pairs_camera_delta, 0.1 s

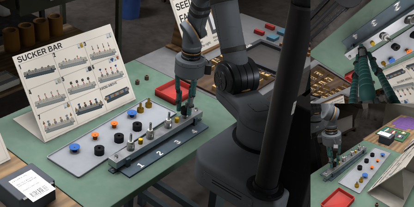R 106 15 1798, -5 85 53, -55 42 -72, 32. Camera 1046, 5 -85 -53

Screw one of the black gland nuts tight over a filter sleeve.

position x=+0 y=+0 z=+0 rotation rx=-0.4 ry=+6.8 rz=+4.2 grip=+10
